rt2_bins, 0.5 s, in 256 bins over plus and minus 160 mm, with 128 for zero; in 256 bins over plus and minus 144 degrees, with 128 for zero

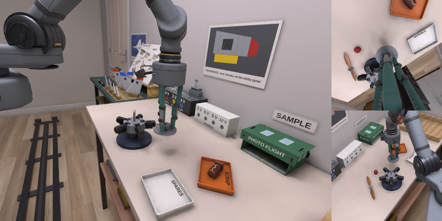R 426 -363 911, 0 0 -100, -29 -96 0, 31. Base. Camera 20 -674 1155, 74 57 -36, 63 -77 6

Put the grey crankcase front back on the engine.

0 118 204 172 128 128 128 255 128 128 128
